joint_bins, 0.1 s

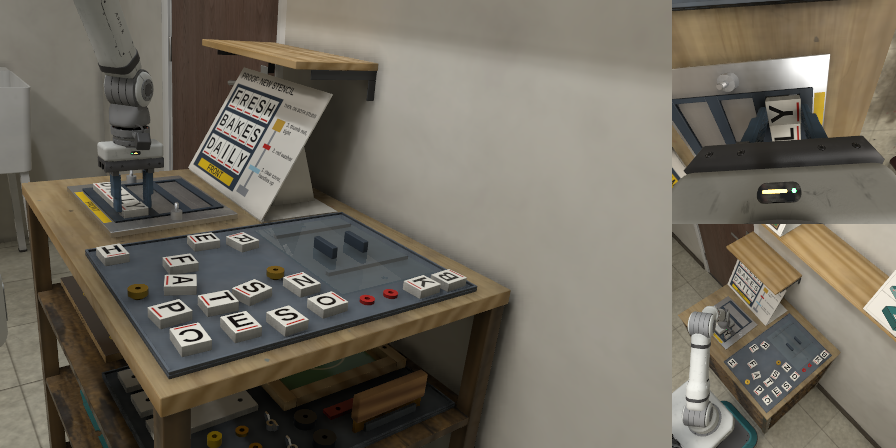R joints -39 43 106 0 31 130, 468 332 40, 0 0 -100, -100 3 0, 47. Torso joints 546. Base. Camera 72 -747 434, 61 71 -35, 78 -62 9

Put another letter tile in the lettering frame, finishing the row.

128 129 128 128 128 128 90 128 128 128 128
